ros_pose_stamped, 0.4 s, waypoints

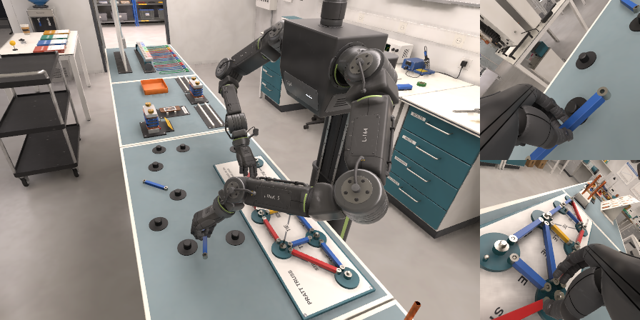R 250 -67 63, 2 2 -100, -3 100 2, 30, tips 13 19 104, 19 61 105, 5 62 105, -9 34 56, -18 33 50. L 484 158 69, 0 0 -100, -94 34 0, 7, tips 13 -32 105, 19 -52 107, 3 -51 106, -8 -34 56, -18 -33 50. Base. Camera 639 757 737, -33 -77 -55, -93 37 3
right_pose: {position: {x: 0.2504, y: -0.0668, z: 0.0627}, orientation: {x: -0.014, y: 1.000, z: 0.009, w: 0.009}}
right_gripper: {position: 0.0304}
right_thumb: {thumb_x: 0.0127, thumb_y: 0.0186, thumb_z: 0.1042}
right_index: {index_x: 0.0193, index_y: 0.0613, index_z: 0.1054}
right_middle: {middle_x: 0.0048, middle_y: 0.0620, middle_z: 0.1051}
right_ring: {ring_x: -0.0085, ring_y: 0.0339, ring_z: 0.0559}
right_little: {little_x: -0.0180, little_y: 0.0329, little_z: 0.0505}
left_pose: {position: {x: 0.4843, y: 0.1584, z: 0.0687}, orientation: {x: -0.575, y: 0.818, z: 0.001, w: 0.003}}
left_gripper: {position: 0.0066}
left_thumb: {thumb_x: 0.0133, thumb_y: -0.0323, thumb_z: 0.1052}
left_index: {index_x: 0.0188, index_y: -0.0519, index_z: 0.1069}
left_middle: {middle_x: 0.0028, middle_y: -0.0510, middle_z: 0.1063}
left_ring: {ring_x: -0.0082, ring_y: -0.0336, ring_z: 0.0556}
left_little: {little_x: -0.0180, little_y: -0.0331, little_z: 0.0504}
base: {forward: 0.0000, left: 0.0000, turn_left: 0.000}

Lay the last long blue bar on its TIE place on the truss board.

right_pose: {position: {x: 0.4118, y: -0.1324, z: 0.0674}, orientation: {x: 0.194, y: 0.981, z: 0.004, w: 0.006}}
right_gripper: {position: 0.0303}
right_thumb: {thumb_x: 0.0128, thumb_y: 0.0180, thumb_z: 0.1042}
right_index: {index_x: 0.0194, index_y: 0.0610, index_z: 0.1054}
right_middle: {middle_x: 0.0051, middle_y: 0.0609, middle_z: 0.1053}
right_little: {little_x: -0.0177, little_y: 0.0330, little_z: 0.0506}
left_pose: {position: {x: 0.3061, y: 0.1685, z: 0.0682}, orientation: {x: -0.449, y: 0.893, z: -0.001, w: -0.002}}
left_gripper: {position: 0.0000}
left_thumb: {thumb_x: 0.0126, thumb_y: -0.0523, thumb_z: 0.0973}
left_index: {index_x: 0.0180, index_y: -0.0424, index_z: 0.1040}
left_middle: {middle_x: 0.0035, middle_y: -0.0419, middle_z: 0.1024}
left_ring: {ring_x: -0.0082, ring_y: -0.0337, ring_z: 0.0561}
left_little: {little_x: -0.0178, little_y: -0.0327, little_z: 0.0501}
base: {forward: 0.0001, left: 0.0000, turn_left: 0.000}
